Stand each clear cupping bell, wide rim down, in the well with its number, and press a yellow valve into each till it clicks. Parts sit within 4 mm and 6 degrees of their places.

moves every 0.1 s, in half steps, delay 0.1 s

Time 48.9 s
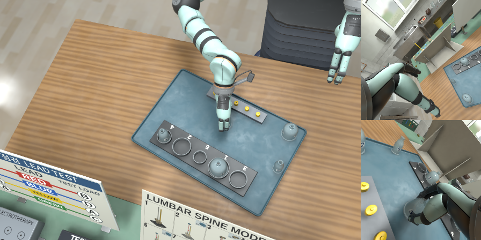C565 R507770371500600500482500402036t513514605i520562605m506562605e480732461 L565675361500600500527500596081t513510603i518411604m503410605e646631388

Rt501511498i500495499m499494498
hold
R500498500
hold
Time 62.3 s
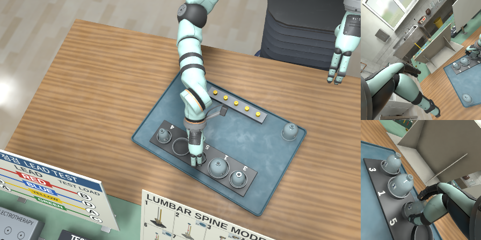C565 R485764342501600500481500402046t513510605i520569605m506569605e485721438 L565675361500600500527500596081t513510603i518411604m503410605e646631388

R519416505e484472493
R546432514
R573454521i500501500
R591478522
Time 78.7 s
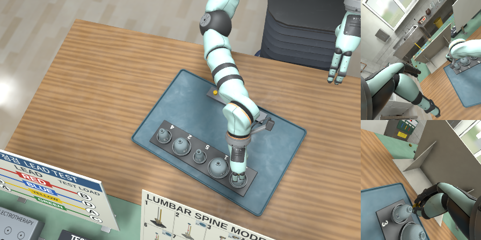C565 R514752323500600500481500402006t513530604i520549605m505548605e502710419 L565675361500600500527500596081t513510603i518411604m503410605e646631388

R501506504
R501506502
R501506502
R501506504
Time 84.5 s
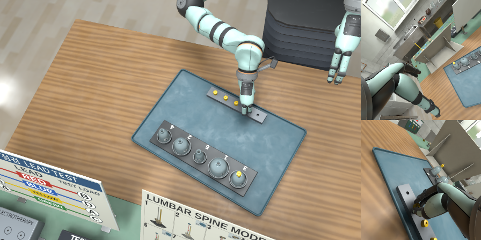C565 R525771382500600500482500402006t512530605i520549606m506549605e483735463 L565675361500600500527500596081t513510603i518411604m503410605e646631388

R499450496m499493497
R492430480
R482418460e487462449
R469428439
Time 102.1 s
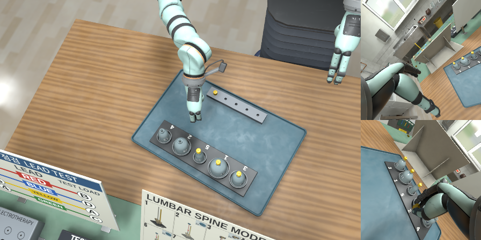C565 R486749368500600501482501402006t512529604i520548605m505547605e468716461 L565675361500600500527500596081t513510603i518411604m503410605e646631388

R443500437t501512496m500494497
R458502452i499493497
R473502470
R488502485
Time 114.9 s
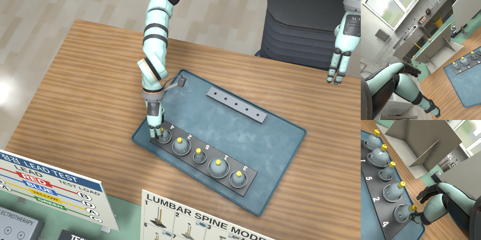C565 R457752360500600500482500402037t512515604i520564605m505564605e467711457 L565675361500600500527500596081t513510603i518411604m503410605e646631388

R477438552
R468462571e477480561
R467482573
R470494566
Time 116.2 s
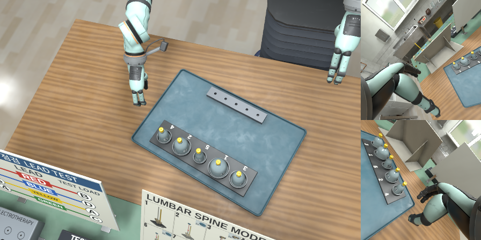C565 R446741383500600500482500402040t512513604i520566605m505565605e458702478 L565675361500600500527500596081t513510603i518411604m503410605e646631388

hold
hold
hold
hold
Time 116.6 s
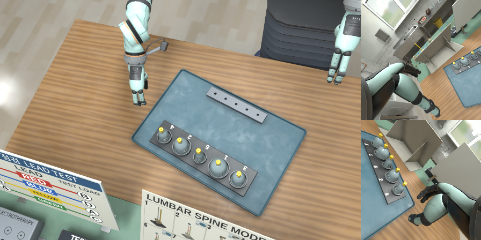C565 R446741383500600500482500402040t512513604i520566605m505565605e458702478 L565675361500600500527500596081t513510603i518411604m503410605e646631388

hold
hold
hold
hold
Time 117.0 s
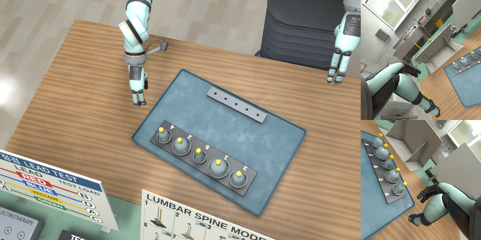C565 R446741383500600500482500402040t512513604i520566605m505565605e458702478 L565675361500600500527500596081t513510603i518411604m503410605e646631388

done
